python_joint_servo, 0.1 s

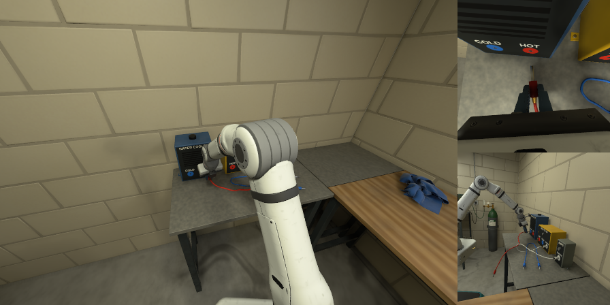R joints -27 28 100 -1 30 0, 616 279 939, 35 17 -92, 45 -89 1, 14. Torso joints 436. Base. Camera 13 153 1488, 84 3 -54, 4 -100 0
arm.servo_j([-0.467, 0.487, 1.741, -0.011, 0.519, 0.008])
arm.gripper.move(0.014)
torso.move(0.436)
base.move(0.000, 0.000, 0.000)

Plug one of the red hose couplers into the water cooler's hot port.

arm.servo_j([-0.511, 0.548, 1.702, -0.162, 0.506, 0.336])
arm.gripper.move(0.000)
